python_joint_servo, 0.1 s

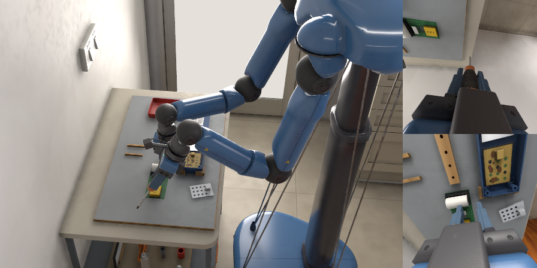R joints -27 21 76 0 -96 122, 512 6 79, 1 0 -100, -100 8 -1, 32. L joints 6 6 123 0 -100 167, 529 262 247, 48 5 -88, 10 99 11, 33. Torso joints 766. Base. Camera 376 1392 1468, 1 -74 -67, -100 -1 0
right.servo_j([-0.475, 0.362, 1.322, 0.000, -1.674, 2.131])
right.gripper.move(0.032)
left.servo_j([0.103, 0.102, 2.148, 0.001, -1.750, 2.907])
left.gripper.move(0.033)
torso.move(0.766)
base.move(0.000, 0.000, 0.000)

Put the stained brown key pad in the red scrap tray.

right.servo_j([-0.440, 0.229, 1.509, -0.001, -1.734, 2.096])
left.gripper.move(0.000)
